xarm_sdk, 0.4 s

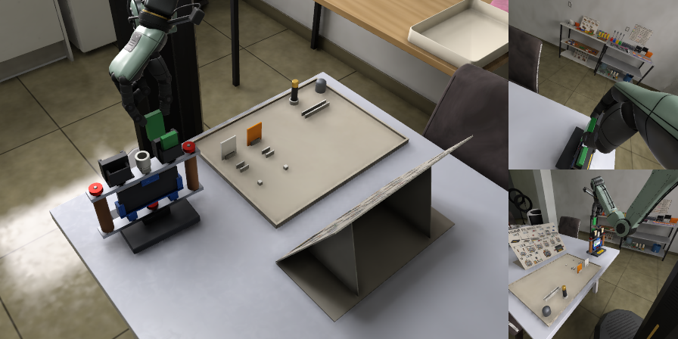R 631 95 1108, 19 18 -96, 57 -82 -4, 17, tips 19 31 149, 20 81 150, 8 54 75, -14 52 67. Base. Camera 1455 265 1778, -70 3 -71, 4 100 1
arm.set_servo_cartesian([630.6, 94.8, 1107.9, -177.4, -15.1, 34.2])
arm.set_gripper_position(129)
arm.move_thumb(19.4, 31.2, 148.6)
arm.move_index(20.1, 81.2, 149.9)
arm.move_middle(8.5, 54.3, 75.3)
arm.move_ring(-13.5, 52.2, 66.9)
base.move(0.0, 0.0, 0.0)

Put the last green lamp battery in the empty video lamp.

arm.set_servo_cartesian([662.1, 17.0, 1095.8, -178.2, -15.1, 33.4])
arm.set_gripper_position(18)
arm.move_thumb(20.5, 42.4, 146.1)
arm.move_index(21.5, 70.7, 147.9)
arm.move_middle(8.5, 53.4, 75.9)
arm.move_ring(-13.5, 52.3, 67.0)
base.move(0.2, 0.0, 0.0)
